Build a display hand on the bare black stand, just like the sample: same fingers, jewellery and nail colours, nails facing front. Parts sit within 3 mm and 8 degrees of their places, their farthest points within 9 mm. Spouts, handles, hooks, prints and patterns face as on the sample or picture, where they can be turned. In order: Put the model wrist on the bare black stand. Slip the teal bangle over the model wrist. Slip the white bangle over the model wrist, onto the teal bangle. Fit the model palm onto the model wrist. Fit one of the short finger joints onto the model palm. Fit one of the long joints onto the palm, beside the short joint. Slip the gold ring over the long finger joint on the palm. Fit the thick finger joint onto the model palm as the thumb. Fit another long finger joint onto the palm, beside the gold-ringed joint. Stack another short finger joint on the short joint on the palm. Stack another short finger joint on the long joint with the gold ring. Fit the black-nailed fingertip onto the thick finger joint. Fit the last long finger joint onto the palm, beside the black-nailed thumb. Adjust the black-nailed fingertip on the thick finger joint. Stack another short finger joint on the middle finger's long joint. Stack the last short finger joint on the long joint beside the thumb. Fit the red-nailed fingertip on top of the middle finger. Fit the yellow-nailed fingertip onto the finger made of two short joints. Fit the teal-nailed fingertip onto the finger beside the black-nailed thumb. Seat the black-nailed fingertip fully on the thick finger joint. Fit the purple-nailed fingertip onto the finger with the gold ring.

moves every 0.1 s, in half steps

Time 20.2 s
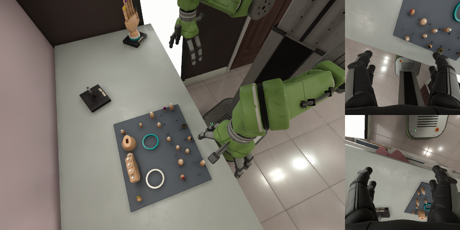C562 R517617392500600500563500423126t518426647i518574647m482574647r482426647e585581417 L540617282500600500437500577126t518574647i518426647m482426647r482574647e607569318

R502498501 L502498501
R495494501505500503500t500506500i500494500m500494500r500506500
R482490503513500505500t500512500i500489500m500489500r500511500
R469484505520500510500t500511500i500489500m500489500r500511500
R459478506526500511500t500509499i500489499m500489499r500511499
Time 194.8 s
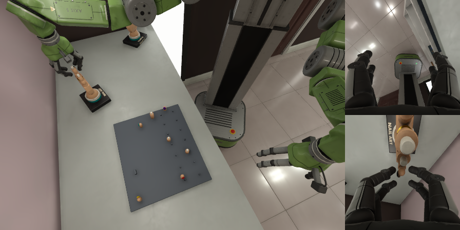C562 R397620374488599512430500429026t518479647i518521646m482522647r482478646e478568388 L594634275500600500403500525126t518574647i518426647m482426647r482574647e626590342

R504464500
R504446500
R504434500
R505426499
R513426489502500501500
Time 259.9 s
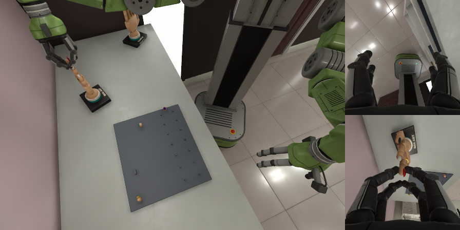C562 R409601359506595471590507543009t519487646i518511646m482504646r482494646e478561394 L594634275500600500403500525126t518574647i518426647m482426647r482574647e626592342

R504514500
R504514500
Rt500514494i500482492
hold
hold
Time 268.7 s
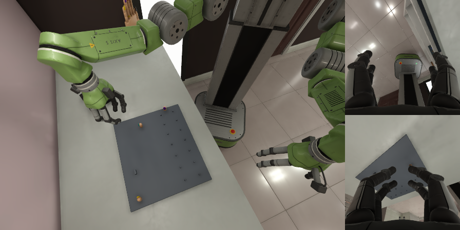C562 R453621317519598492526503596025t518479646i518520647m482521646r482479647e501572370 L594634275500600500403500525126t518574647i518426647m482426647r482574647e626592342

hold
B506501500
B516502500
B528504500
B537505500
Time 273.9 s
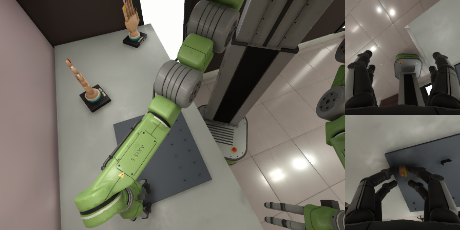C562 R477652251517598503488499599026t518479646i518520647m482521646r482479647e508576314 L590634237500600500403500525126t518574647i518426647m482426647r482574647e621592304

hold
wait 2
Rt500505500i500495500m500496500r500505500
R504496505
Rt500505500i500495500m500496500r500505500
Rt500505500i500495500m500496500r500505500
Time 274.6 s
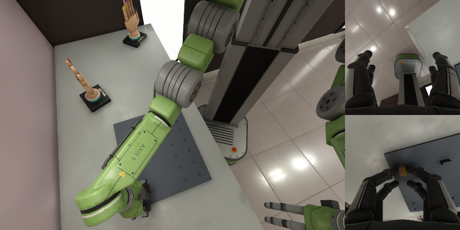C562 R477652251517599502488500599017t518484646i518516647m482517646r482484647e508577314 L590634237500600500403500525126t518574647i518426647m482426647r482574647e621592304

Rt500505500i500495500m500496500r500505500
Rt500505500i500495500m500496500r500505500
Rt500499500i500500499m500496500r500505500
R502496504i500500499m500496500r500505500
R502480504500504500500m500496500r500505500
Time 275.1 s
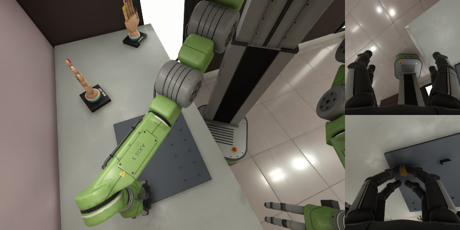C562 R477652252517598502488500599013t518485647i518515647m482512646r482490647e508577314 L590634237500600500403500525126t518574647i518426647m482426647r482574647e621592304

R499462506499508502500m500496500r500505500
R485444514501520503500t500501500m500496500r500504500
R470436524501530503500m500496500
R457434530501536503500m500495500
R451440531502538501500t500506498i500493497m500493497r500508496
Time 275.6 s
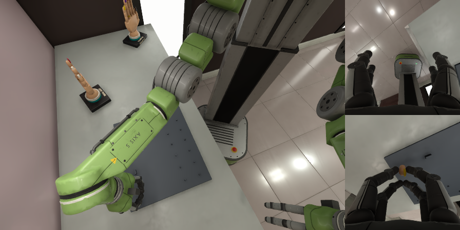C562 R471639255515599499509500600013t518485647i518515647m482508647r482494647e507578319 L590634237500600500403500525126t518574647i518426647m482426647r482574647e621592304

R447444534502538501500t500511495i500485494m500486493r500516492
R445446535501538503500t500514493i500480491m500482489r500521488
R446450536499536502500t500513494
R446450536500536500500i500481492m500482490r500520489
R445452537500536500500
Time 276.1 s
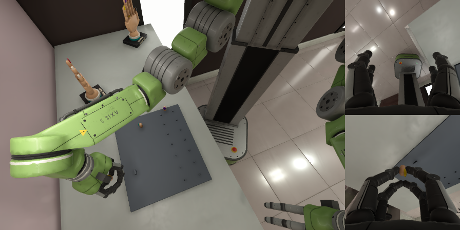C562 R456625264513599494542500591009t518488646i518513646m482506646r482496646e501574324 L590634237500600500403500525126t518574647i518426647m482426647r482574647e621592304

R444452536500538500500
R443452538500538500500
R444452536500536500500
R446456536500534500500
R450462533500532500500
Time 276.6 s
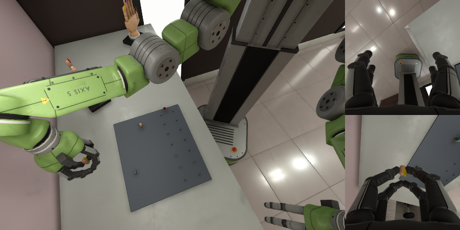C562 R440614273511599489570500572009t518488646i518513646m482506646r482496646e492568328 L590634237500600500403500525126t518574647i518426647m482426647r482574647e621592304

R467472524500524500500
R483482513500512500500
R496492507500504500500
R501496503
hold
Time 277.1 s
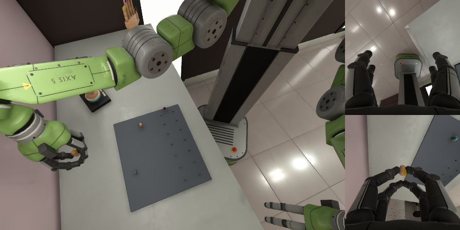C562 R435610276510599488578500563009t518488646i518513646m482506646r482496646e489565329 L590634237500600500403500525126t518574647i518426647m482426647r482574647e621592304

R503498502499500502500
hold
hold
hold
B494498500
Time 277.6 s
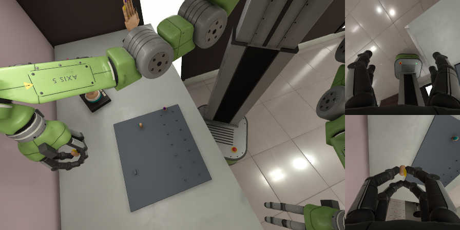C562 R435610276509599488578501563009t518488646i518513646m482506646r482496646e489566330 L590634237500600500403500525126t518574647i518426647m482426647r482574647e621592304

B484494500
B472489500
B461484500
B451480499
B444478499
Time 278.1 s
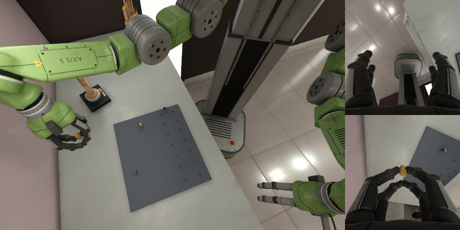C562 R433610293509599488578501563009t518488646i518513646m482506646r482496646e487566347 L588634253500600501403500525126t518574647i518426647m482426647r482574647e619592322

B441477499
B439476500
B440476500
B442477500
B447479499
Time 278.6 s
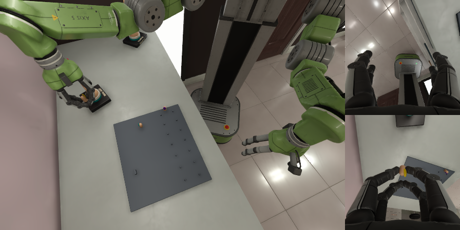C562 R428610327509599488578501563009t518488646i518513646m482506646r482496646e483566380 L583634288500600500403500525126t518574647i518426647m482426647r482574647e615592355

B454482499
L503500499 B464486499
B475490500
B486495500
hold
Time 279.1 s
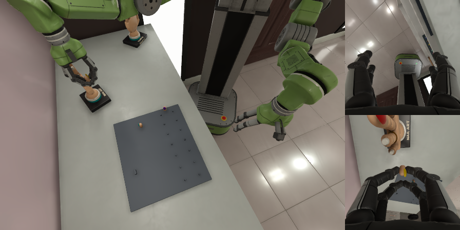C562 R426610347509599487578501563009t518488646i518513646m482506646r482496646e481566399 L580633307500600500403500525126t518574647i518426647m482426647r482574647e612592373

hold
hold
hold
hold
hold
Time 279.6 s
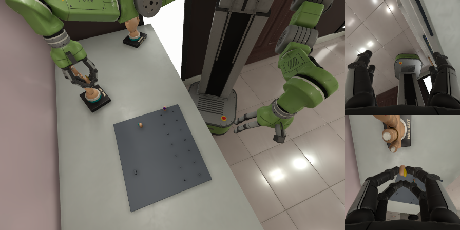C562 R426610346509599488578501563009t518488646i518513646m482506646r482496646e481566399 L581634305500600500403500525126t518574647i518426647m482426647r482574647e613592373

hold
hold
R504498498
hold
R501494503500502500500
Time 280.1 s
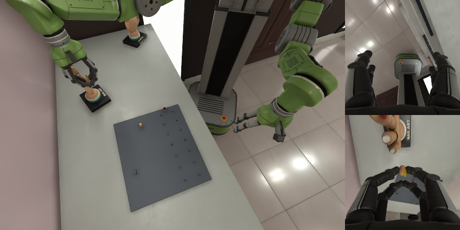C562 R426610346509599488578501563009t518488646i518513646m482506646r482496646e481566399 L581634306500600500403500525126t518574647i518426647m482426647r482574647e613592373

R491480511500508500500
R479462516498518499500t500512495i500480491
R468446518498526499500
R463444520499528497500
R466458517499524497500
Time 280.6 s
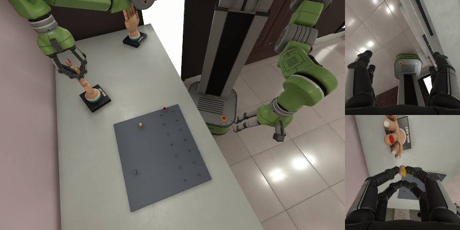C562 R419601349508599486587500549009t518487646i518512646m482506646r482496646e476559400 L581634306500600500403500525126t518574647i518426647m482426647r482574647e613592373

R476480513498516499500
R490498508500508500500
R500504504
hold
hold
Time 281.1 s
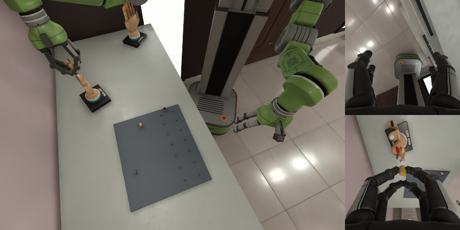C562 R415599351508599485591499542009t518487646i518512646m482506646r482496646e474557401 L581634306500600500403500525126t518574647i518426647m482426647r482574647e613592373

hold
hold
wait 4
R503512502497502505500
R502528504495502509500
R504536505496502507500
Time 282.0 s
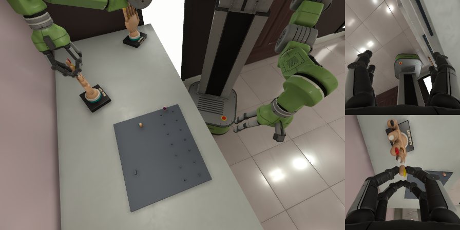C562 R415603351505598483591503541009t518487646i518512646m482506646r482496646e475562402 L581634306500600500403500525126t518574647i518426647m482426647r482574647e613592373

R503530502
R503524502499500502500
R503514502
R503508502
hold
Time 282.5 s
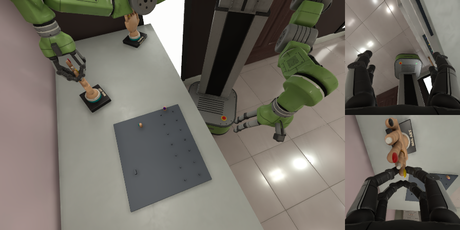C562 R415608351503598482591505541009t518488646i518512645m482506646r482496646e476566402 L581634306500600500403500525126t518574647i518426647m482426647r482574647e613592373

hold
hold
R502504504
R502506504
R503508502500506500500
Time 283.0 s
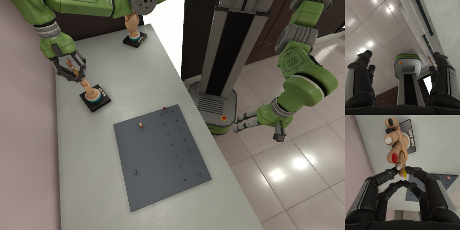C562 R415608351503598482591505541008t518488646i518512645m482506646r482496646e476566402 L581634306500600500403500525126t518574647i518426647m482426647r482574647e613592373

R502512501500512500500
R502512501500510500500
R503512502500506500500
hold
Ri500482493
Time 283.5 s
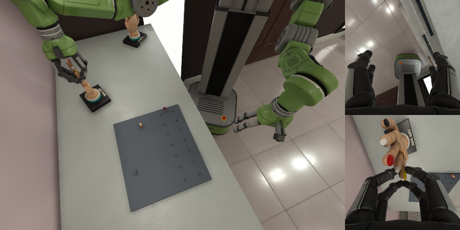C562 R415610350501598482594505535008t518488646i518511645m482506646r482496646e477568402 L581634306500600500403500525126t518574647i518426647m482426647r482574647e612592373

hold
hold
R503498502
R502498501500500500500
hold
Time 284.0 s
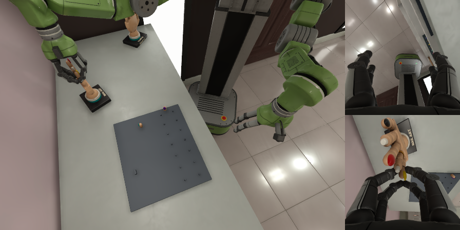C562 R415610350501598482594505534008t518488646i518512646m482506646r482496646e477568402 L581634306500600500403500525126t518574647i518426647m482426647r482574647e613592373

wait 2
R503498502
hold
Rm500483490r500519489
Rm500485490r500517489
Ri500482492m500484491
Rt500507497i500490496m500492496r500508495
R502502504t500501500i500499500m500501501r500498501
Rt500499500i500501500m500504501r500495501
Rt500498500i500501500m500505501r500495501
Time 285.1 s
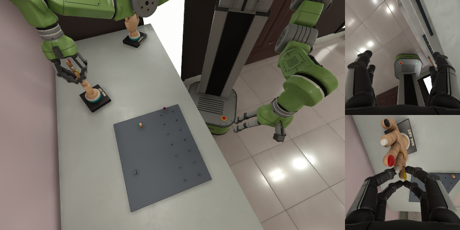C562 R415610350501598482594505535011t518486647i518513646m482509646r482493646e477568402 L581634306500600500403500525126t518574647i518426647m482426647r482574647e613592373

R503502502t500498500i500502500m500504500r500496500
Rt500498500i500502500m500503500r500497500
Rt500495500i500506500m500508500r500491500
R503496502500500500500t500496500i500505500r500490501
R503496502t500498500i500503501m500506501
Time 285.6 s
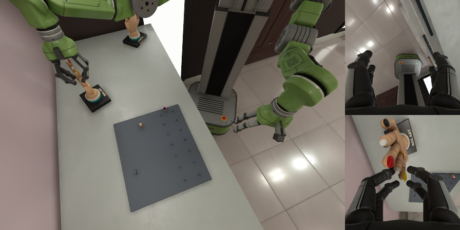C562 R415610350501598482594505535022t518481647i518518646m482518646r482483646e477569402 L581634306500600500403500525126t518574647i518426647m482426647r482574647e613592373

hold
hold
R503496502
R503494502
Rm500499500r500501500
R503488502
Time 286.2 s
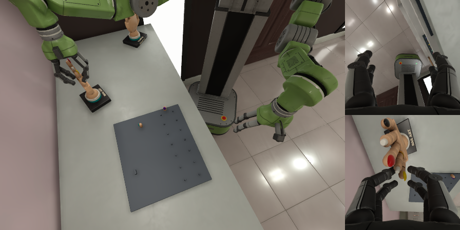C562 R415610350501598482594505535022t518481647i518519647m482519647r482481647e477568402 L581634306500600500403500525126t518574647i518426647m482426647r482574647e613592373

R503472502
R503462502500494500500
R507462504501484498500
R509472505502476497500
R510482506502468497500
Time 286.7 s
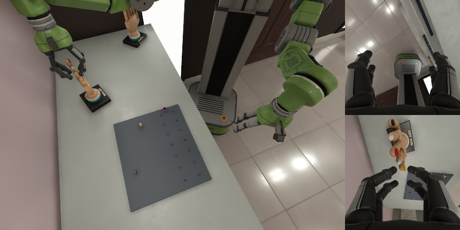C562 R416602351505598483589503546022t518481647i518519647m482518647r482482647e476563402 L581634306500600500403500525126t518574647i518426647m482426647r482574647e613592373

R510488506502464497500
R510490506502464497500
R509490505502470497500
R509494505501480498500
R505496503500490500500
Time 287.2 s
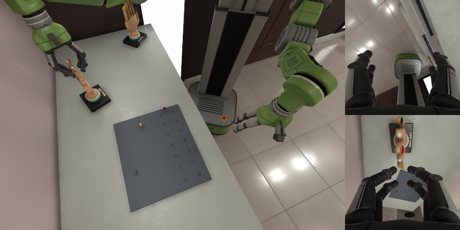C562 R418601352511598487574500567022t518481647i518519647m482518647r482482647e474556401 L581634306500600500403500525126t518574647i518426647m482426647r482574647e613592373

hold
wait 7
Rt500505500i500494500m500495500r500505500
R504500500
R504502500t500505500i500494500m500495500r500506500
R504502500t500505500i500495500m500495500r500505500
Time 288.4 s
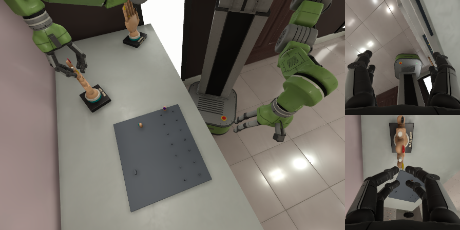C562 R418601351511598487573500568012t518486647i518514647m482514647r482486647e474556401 L581634306500600500403500525126t518574647i518426647m482426647r482574647e613592373

R506502501t500506498i500491496m500491497r500509497
R506504501t500502500i500498500m500498500r500502500
R504508500
R503512502m500502501
R502512504i500502500
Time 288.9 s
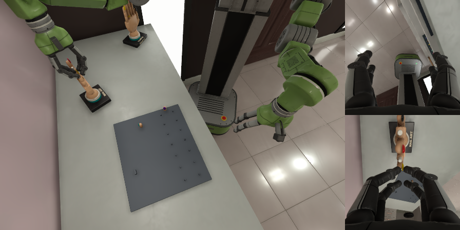C562 R418603351511598487573501568004t518490646i518510647m482510646r482490647e474558401 L581634306500600500403500525126t518574647i518426647m482426647r482574647e613592373

R501512505501500498500t501499501
R501512505
R500514507i500499500
R503518507
R503520507t501497502
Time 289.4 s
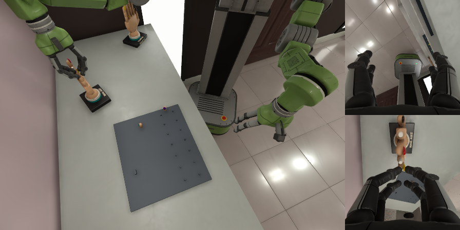C562 R418604351511599487573501568005t518492645i518513647m482510646r482490647e474558401 L581634306500600500403500525126t518574647i518426647m482426647r482574647e612592373

R504520505t501496503i500497499
Rt501495503i500496499
hold
Rt501495503i500495498
Rt501495503
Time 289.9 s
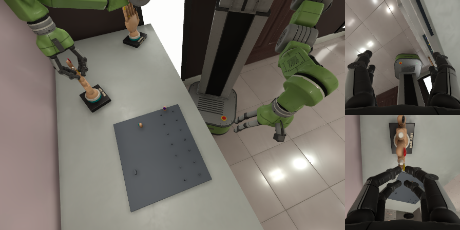C562 R418605351511599487573501568005t518491646i518512647m482510646r482490647e474558401 L581634306500600500403500525126t518574647i518426647m482426647r482574647e612592373

Rt501495503
Rt501495503
Ri500496499
R504514505
R504500505t500495502
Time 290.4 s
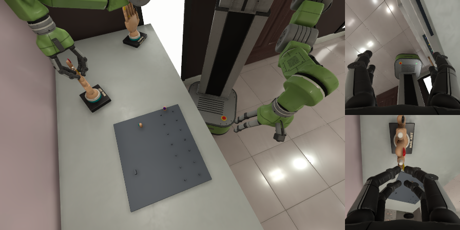C562 R418604351511599487573501568005t519490647i518511647m482510646r482490647e474558401 L581634306500600500403500525126t518574647i518426647m482426647r482574647e612592373

R504486505
R502474504
R502466504t500499500i500500499
R505472503t500503498i500502500
Rt500504498
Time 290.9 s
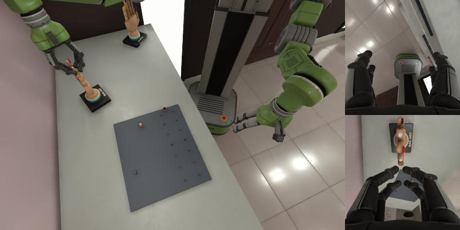C562 R418599352512598487574500568007t519486648i518508646m482510646r482490647e474555401 L580634306500600500403500525126t518574647i518426647m482426647r482574647e613592373

Ri500502501
hold
hold
hold
R515498495499504502500t500495500i500506500m500506500r500494500
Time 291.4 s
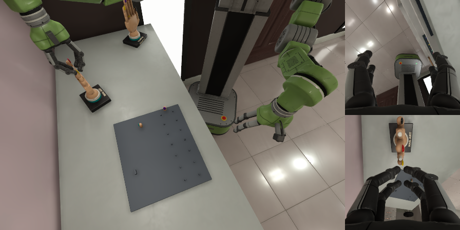C562 R418599352512598487573499568006t519489647i518510646m482510646r482490647e474555401 L580634306500600500403500525126t518574647i518426647m482426647r482574647e613592373

R533500484499510502500t500490500i500510500m500511500r500489500
R555520470497516501500i500510500m500510500
R571540459496522500500r500494500
R576552454497524498500
R577554453497524498500
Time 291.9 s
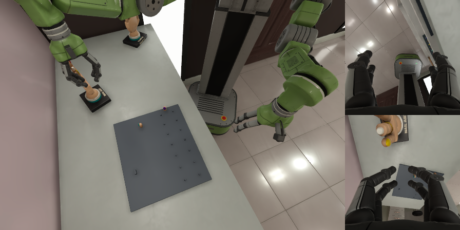C562 R431606343509598483583501556026t519479647i518521646m482521646r482480647e483568399 L581634306500600500403500525126t518574647i518426647m482426647r482574647e613592373

R576554454495524497500
R576556454494524499500
R576554454494524499500
R576554454495526497500
R573556455495526497500
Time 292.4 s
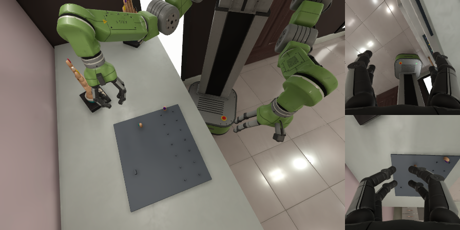C562 R450621330507597477594502535026t519479647i518521647m482521646r482480647e497584398 L581634306500600500403500525126t518574647i518426647m482426647r482574647e613592373

R573558455495524497500
R571560459495524497500
R563556461493522496500
R547550472495518497500
R531540483496512500500
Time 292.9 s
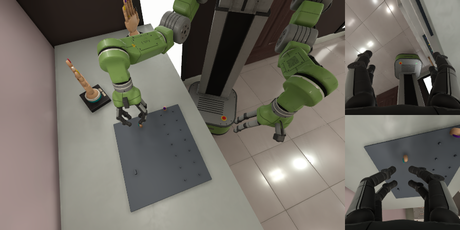C562 R466637319504596473599500516026t519479647i518521647m482521646r482480647e507594398 L581634306500600500403500525126t518574647i518426647m482426647r482574647e612592373

R515526495
R504514500498502499500
R502504501
hold
hold
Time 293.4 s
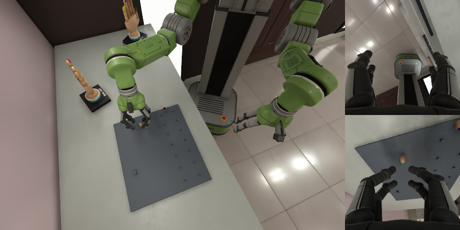C562 R468641318504596471599500513026t519479647i518521647m482521646r482480647e509595399 L581634306500600500403500525126t518574647i518426647m482426647r482574647e613592373

hold
hold
R501516503
R502534501500498500500
R503546502
R503544502
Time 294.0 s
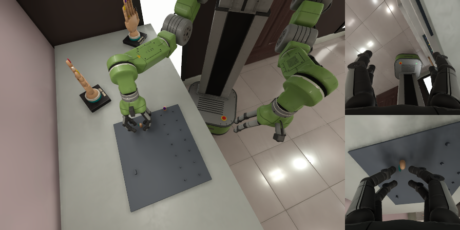C562 R468648318504596472599500514026t519479647i518521647m482521646r482480647e509596399 L581634306500600500403500525126t518574647i518426647m482426647r482574647e613592373

R503530502
R502514501499500502500
hold
hold
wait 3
R501500503t500505500i500495500m500495500r500505500
